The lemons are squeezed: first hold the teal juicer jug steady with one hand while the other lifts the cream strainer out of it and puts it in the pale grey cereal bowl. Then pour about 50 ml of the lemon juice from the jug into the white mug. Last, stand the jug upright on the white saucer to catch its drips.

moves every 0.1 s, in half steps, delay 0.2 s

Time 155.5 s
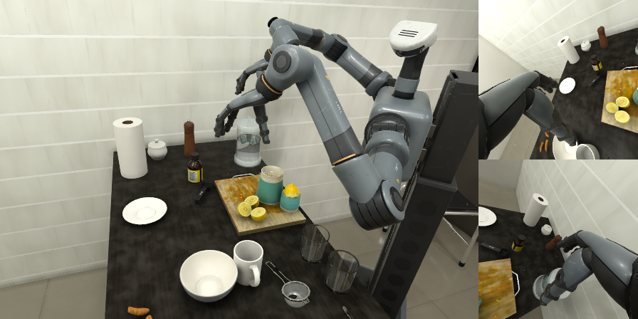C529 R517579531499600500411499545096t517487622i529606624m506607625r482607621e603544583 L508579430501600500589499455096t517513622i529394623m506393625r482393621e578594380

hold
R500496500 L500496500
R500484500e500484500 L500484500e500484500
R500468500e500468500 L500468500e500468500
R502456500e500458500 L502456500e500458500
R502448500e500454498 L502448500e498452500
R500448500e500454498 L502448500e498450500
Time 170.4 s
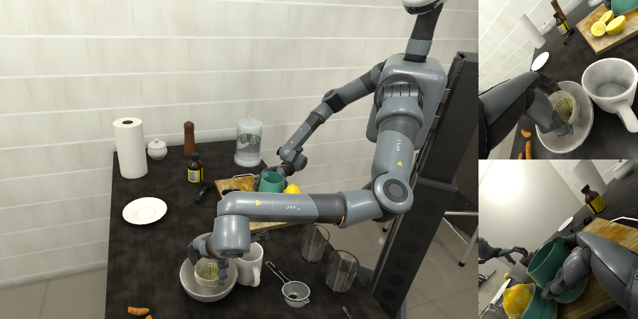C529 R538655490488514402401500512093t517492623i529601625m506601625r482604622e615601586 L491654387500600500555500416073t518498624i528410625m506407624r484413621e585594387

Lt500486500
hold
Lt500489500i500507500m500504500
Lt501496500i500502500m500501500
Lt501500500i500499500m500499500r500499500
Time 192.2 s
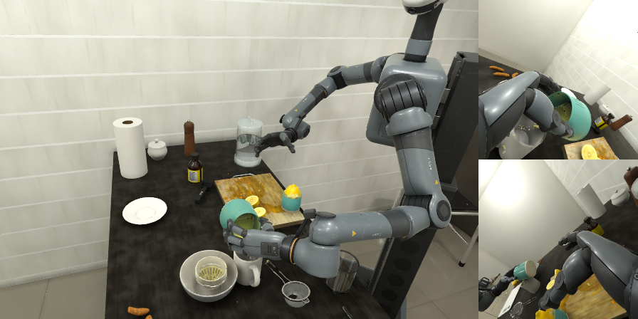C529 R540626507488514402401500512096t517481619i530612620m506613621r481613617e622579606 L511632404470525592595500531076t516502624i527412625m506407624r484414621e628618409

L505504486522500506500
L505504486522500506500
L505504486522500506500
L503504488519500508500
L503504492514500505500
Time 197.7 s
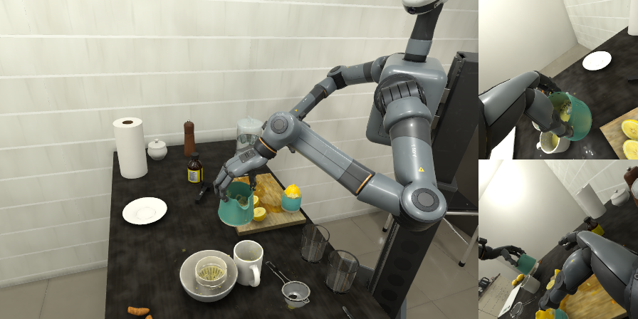C529 R540626507488514402401500512096t517481619i530612620m506613621r481613617e622579606 L504619425497600509595500531075t516502624i527412625m506407624r484414621e604598385

hold
hold
hold
hold
hold
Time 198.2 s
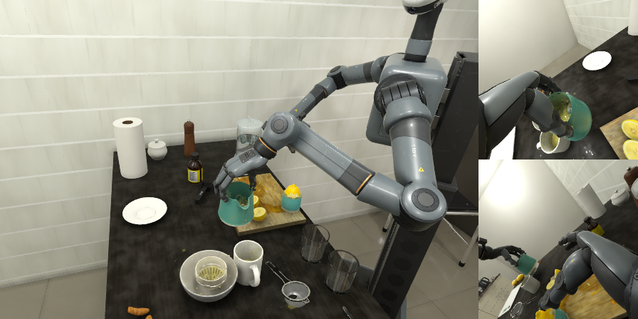C529 R540626507488514402401500512096t517481619i530612620m506613621r481613617e622579606 L504619425497600509595500531075t516502624i527412625m506407624r484414621e604598385

hold
hold
hold
hold
hold
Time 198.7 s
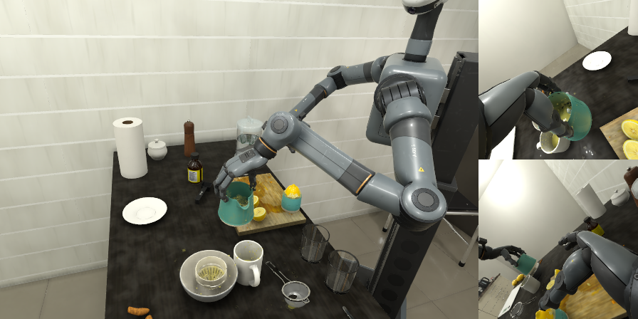C529 R540626507488514402401500512096t517481619i530612620m506613621r481613617e622579606 L504619425497600509595500531075t516502624i527412625m506407624r484414621e604598385

hold
hold
hold
hold
hold
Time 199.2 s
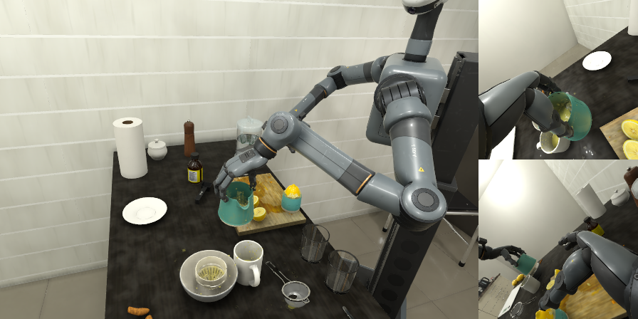C529 R540626507488514402401500512096t517481619i530612620m506613621r481613617e622579606 L504619425497600509595500531075t516502624i527412625m506407624r484414621e604598385

hold
hold
hold
hold
hold
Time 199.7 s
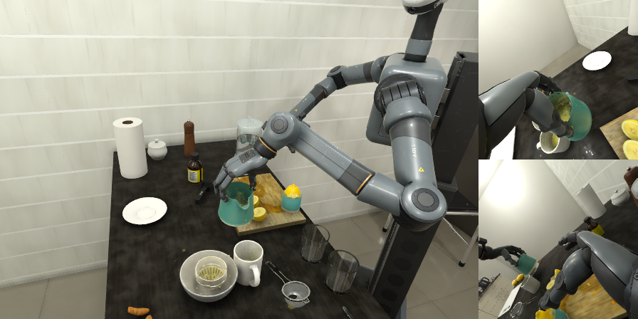C529 R540626507488514402401500512096t517481619i530612620m506613621r481613617e622579606 L504619425497600509595500531075t516502624i527412625m506407624r484414621e604598385

hold
hold
hold
hold
hold
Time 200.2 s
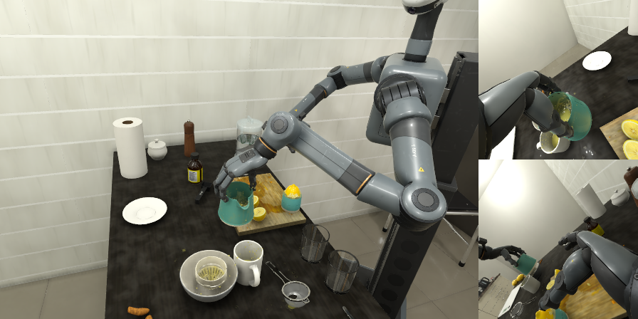C529 R540626507488514402401500512096t517481619i530612620m506613621r481613617e622579606 L504619425497600509595500531075t516502624i527412625m506407624r484414621e604598385

hold
hold
hold
hold
hold
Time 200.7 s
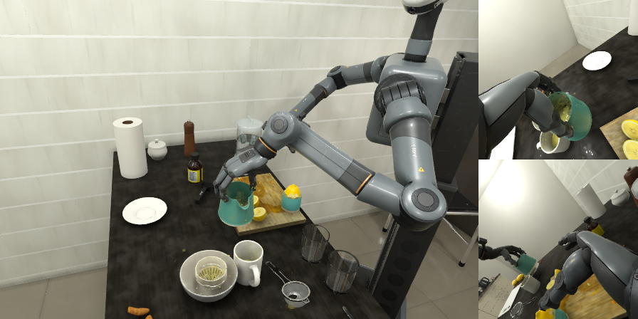C529 R540626507488514402401500512096t517481619i530612620m506613621r481613617e622579606 L504619425497600509595500531075t516502624i527412625m506407624r484414621e604598385

hold
hold
hold
hold
hold
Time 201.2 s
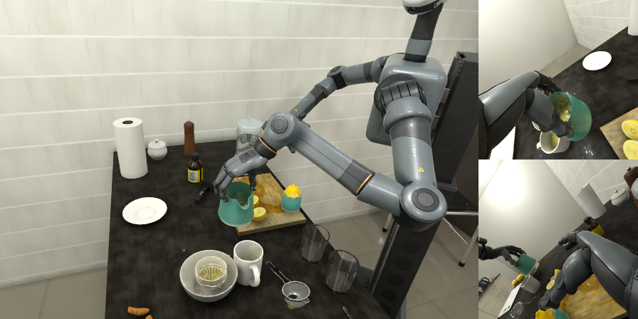C529 R540626507488514402401500512096t517481619i530612620m506613621r481613617e622579606 L504619425497600509595500531075t516502624i527412625m506407624r484414621e604598385

hold
hold
hold
hold
hold
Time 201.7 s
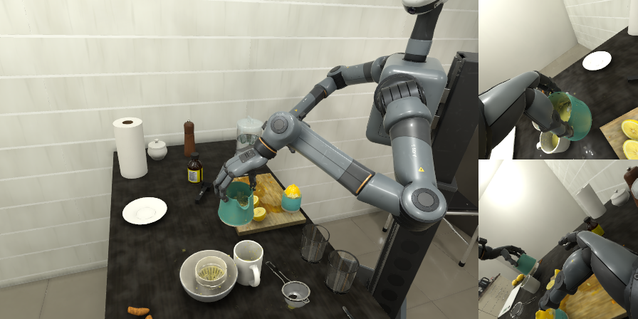C529 R540626507488514402401500512096t517481619i530612620m506613621r481613617e622579606 L504619425497600509595500531075t516502624i527412625m506407624r484414621e604598385

hold
hold
hold
hold
hold
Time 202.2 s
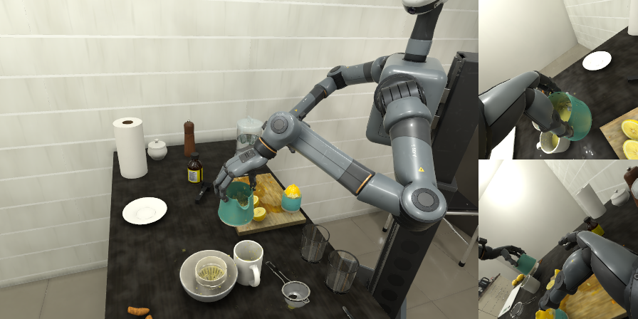C529 R540626507488514402401500512096t517481619i530612620m506613621r481613617e622579606 L504619425497600509595500531075t516502624i527412625m506407624r484414621e604598385

hold
hold
hold
hold
hold
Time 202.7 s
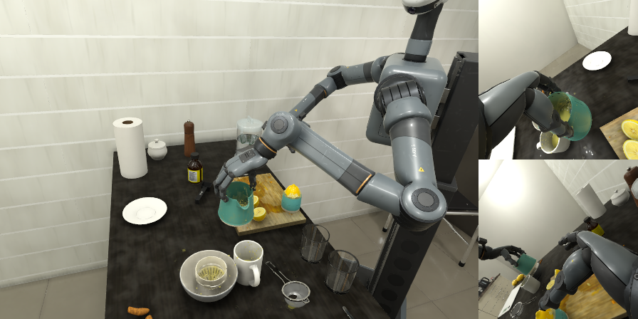C529 R540626507488514402401500512096t517481619i530612620m506613621r481613617e622579606 L504619425497600509595500531075t516502624i527412625m506407624r484414621e604598385

hold
hold
hold
hold
hold
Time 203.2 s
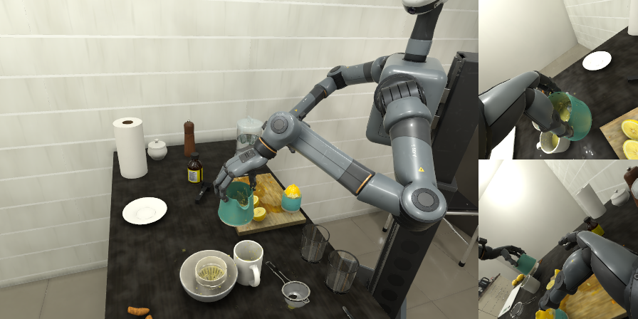C529 R540626507488514402401500512096t517481619i530612620m506613621r481613617e622579606 L504619425497600509595500531075t516502624i527412625m506407624r484414621e604598385

hold
hold
hold
hold
hold
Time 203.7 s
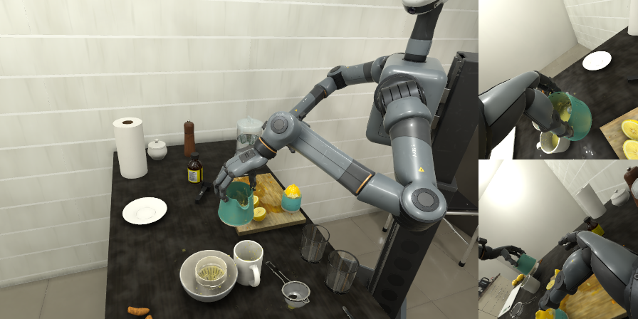C529 R540626507488514402401500512096t517481619i530612620m506613621r481613617e622579606 L504619425497600509595500531075t516502624i527412625m506407624r484414621e604598385

hold
hold
hold
hold
L494498503
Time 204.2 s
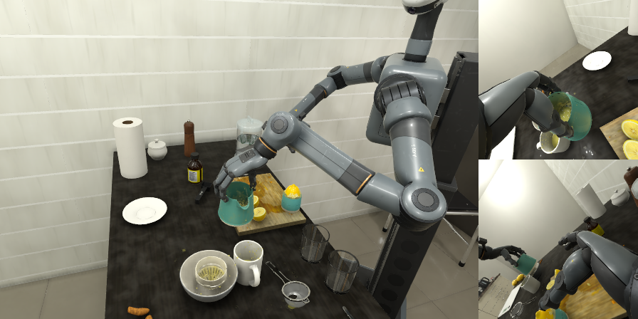C529 R540626507488514402401500512096t517481619i530612620m506613621r481613617e622579606 L504619425497600509595500531075t516502624i527412625m506407624r484414621e604598385

L483498511498502500500
L466498517498506500500
L450498526498508500500
L433498534498510500500
L420498541496512500500
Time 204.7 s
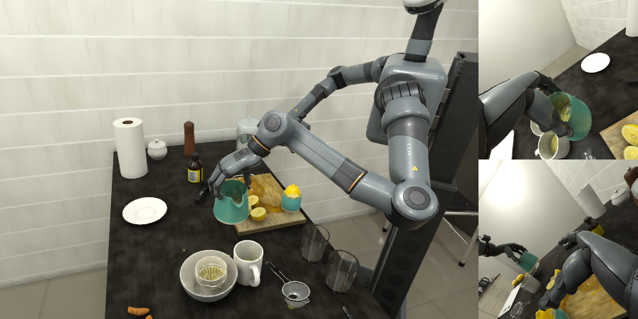C529 R540625507488514402401500512096t517481619i530612620m506613621r481613617e622579606 L498618429498600508596500527075t516502624i527412625m506407624r484414621e596597385

L412498545496514500500e410478522
L410498547496514502500
L410496547498514502500
L410496547498514500500
L410496547498516502500
